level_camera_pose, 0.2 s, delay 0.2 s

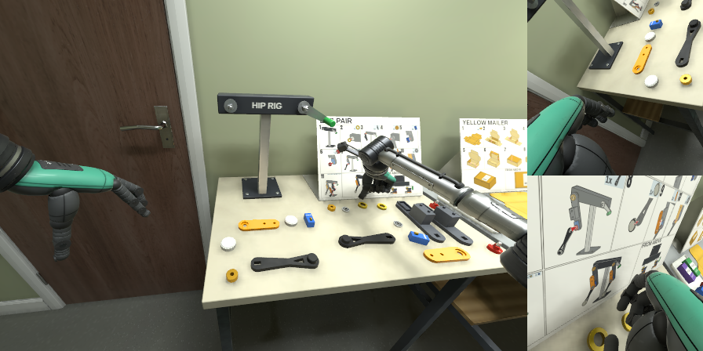R 371 365 541, 0 100 1, 79 -1 61, 18, tips 16 23 106, 17 69 106, 6 44 73, -10 40 65, -21 39 58. L -251 244 237, 0 100 0, -54 0 -84, 96, tips 15 12 123, 21 -106 124, 4 -106 125, -13 -107 122, -28 -104 102. Base. Camera 403, 2 49 87, 100 -4 0
R593591385500600501579499561018t500500500i500500500m500500500r500500500l500500500 L437561309500600500446500416096t500500500i500500500m500500500r500500500l500500500 B500500500

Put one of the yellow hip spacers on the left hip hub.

R591594383500600501579499561026t501495500i499507502m500500502r500500502l500499501
